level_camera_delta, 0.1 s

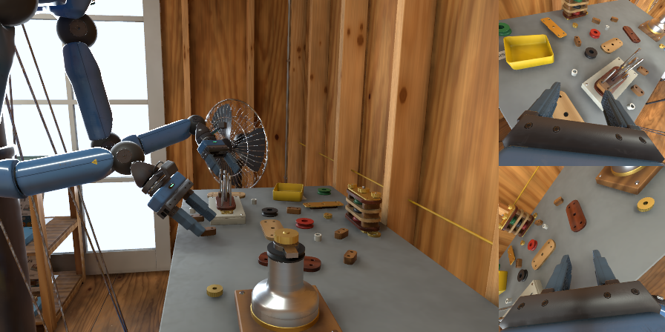R -102 288 784, 76 65 -6, -39 38 -84, 42. L -77 261 1234, 54 63 -55, -66 -8 -74, 78. Base. Camera 1227, 0 20 98, 100 0 0

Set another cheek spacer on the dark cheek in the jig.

R500506531485474494500 L501520525502477504500 B500500500
